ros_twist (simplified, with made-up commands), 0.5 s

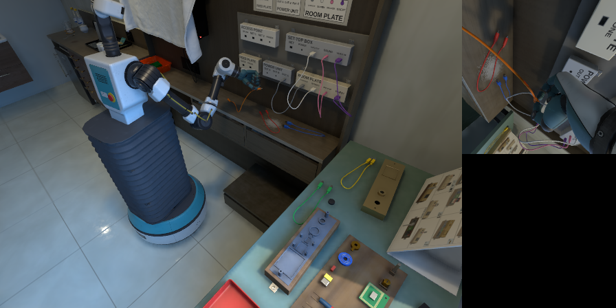R 475 -503 967, -14 -89 -44, 97 -3 -25, 1, tips 19 34 107, 19 54 108, 6 45 63, -10 43 56, -22 42 51. Base. Camera -601 -1104 1643, 58 45 -68, 56 -83 -7

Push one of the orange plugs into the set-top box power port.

twist: {linear: {x: -0.024, y: -0.068, z: 0.130}, angular: {x: -0.28, y: 0.89, z: 0.46}}
gripper: {position: 0.000}
thumb: {thumb_x: -0.002, thumb_y: -0.012, thumb_z: 0.008}
index: {index_x: -0.004, index_y: 0.012, index_z: 0.010}
middle: {middle_x: 0.000, middle_y: 0.002, middle_z: -0.002}
ring: {ring_x: 0.000, ring_y: 0.001, ring_z: -0.003}
little: {little_x: -0.001, little_y: 0.000, little_z: -0.002}
cmd_vel: {linear: {x: 0.000, y: 0.000}, angular: {z: 0.000}}
